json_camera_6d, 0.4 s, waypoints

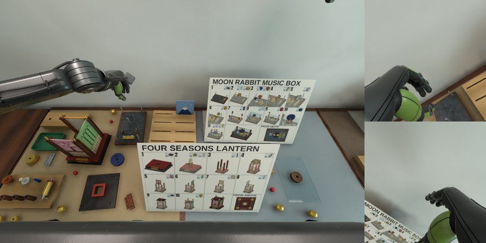R 290 -293 339, 0 58 82, 0 -82 58, 96, tips 15 -12 123, 21 106 124, 4 106 125, -13 107 122, -28 104 102. L -224 -106 606, 2 48 88, 1 88 -48, 20, tips 15 -29 124, 24 -64 125, 7 -64 125, -10 -40 66, -22 -39 59. Base. Head 0 55. Camera 681, 0 -57 -82
{"right": {"position": [0.290, -0.293, 0.339], "rotation": [-1.000, 0.001, 0.001, 0.000, -0.817, 0.576], "gripper": 0.096, "thumb": [0.015, -0.012, 0.123], "index": [0.021, 0.106, 0.124], "middle": [0.004, 0.106, 0.125], "ring": [-0.013, 0.107, 0.122], "little": [-0.028, 0.104, 0.102]}, "left": {"position": [-0.224, -0.106, 0.606], "rotation": [1.000, -0.016, -0.010, 0.009, 0.876, -0.482], "gripper": 0.020, "thumb": [0.015, -0.029, 0.124], "index": [0.024, -0.064, 0.125], "middle": [0.007, -0.064, 0.125], "ring": [-0.010, -0.040, 0.066], "little": [-0.022, -0.039, 0.059]}, "base": [0.000, 0.000, 0.000], "head": [0.001, 0.960]}

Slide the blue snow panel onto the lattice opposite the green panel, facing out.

{"right": {"position": [0.291, -0.294, 0.338], "rotation": [-1.000, 0.001, 0.000, 0.000, -0.817, 0.576], "gripper": 0.096, "thumb": [0.015, -0.012, 0.123], "index": [0.021, 0.106, 0.124], "middle": [0.004, 0.106, 0.125], "ring": [-0.013, 0.107, 0.122], "little": [-0.028, 0.104, 0.102]}, "left": {"position": [-0.070, -0.133, 0.653], "rotation": [1.000, 0.001, -0.008, -0.004, 0.903, -0.430], "gripper": 0.019, "thumb": [0.015, -0.029, 0.124], "index": [0.024, -0.064, 0.125], "middle": [0.007, -0.064, 0.125], "ring": [-0.010, -0.040, 0.066], "little": [-0.021, -0.039, 0.059]}, "base": [0.000, 0.000, 0.000], "head": [-0.002, 0.958]}
